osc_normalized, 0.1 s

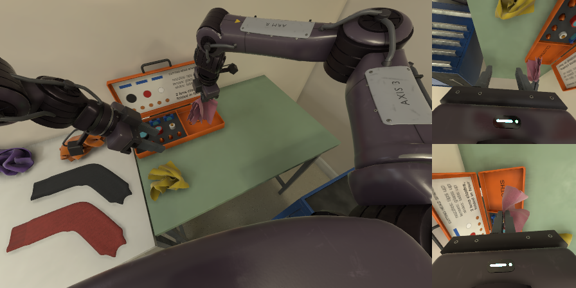R 644 -118 213, 36 7 -93, -91 -17 -37, 4. L 427 61 283, 10 -56 -82, 98 18 0, 52. Base. Head -16 54. Camera 126 -19 640, 56 -16 -82, -27 -96 0

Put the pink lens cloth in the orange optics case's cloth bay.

[-0.089, -0.013, 0.030, -0.011, 0.052, -0.001, 0.89, 0.015, -0.037, 0.012, -0.027, -0.002, 0.000, 0.02, 0.000, 0.000, 0.000, 0.000, 0.000]
